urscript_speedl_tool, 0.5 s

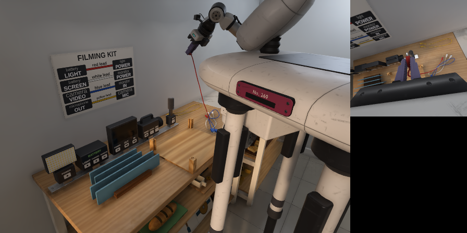R 72 136 1068, -47 76 45, 68 -1 73, 10. Base. Camera 606, 0 42 91, 100 -1 0

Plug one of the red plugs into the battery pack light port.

speedl(in_tool([0.009, -0.027, 0.004, 0.01, 0.00, -0.01]), a=5)
rq_move(254)
set_base([0.000, 0.000, 0.000])
